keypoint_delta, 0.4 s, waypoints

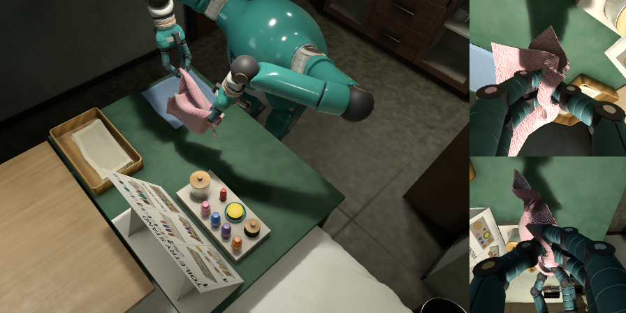R -133 749 856, 22 95 -24, 74 0 68, 0, tips 0 -8 146, 12 3 147, -12 5 146. L -28 816 736, -35 92 14, -37 0 -93, 0, tips 0 9 146, 12 -5 147, -12 -5 148. Base. Camera 1057, 4 81 58, 100 -5 0

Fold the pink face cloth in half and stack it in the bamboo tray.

R521477494478507523478507523t500524487i500481490m500484491 L514518497479485530484485527t500477487i500517491m500520489 B500501500
